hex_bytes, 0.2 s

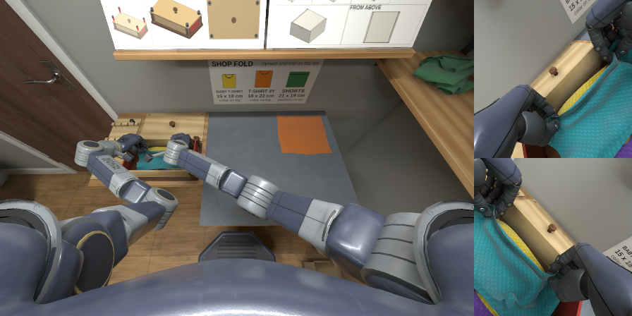R -251 663 419, -4 99 13, -29 -13 95, 0, tips 15 50 120, 23 57 126, 3 54 126, -13 50 122, -28 52 109. L -423 662 417, 4 99 13, -25 13 -96, 0, tips 16 -46 121, 18 -58 126, 4 -53 125, -12 -52 122, -28 -54 110. Base. Head 0 60. Camera 724, 0 87 50, 100 0 0

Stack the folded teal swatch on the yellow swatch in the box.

7FE80A80E800800800EC57EE71584880488C81F7FD85F81880082680080682E7FB7F47FA80B800800800E757EA8DE84080876D82680079E8128007D17FF8017DA800800800800800800
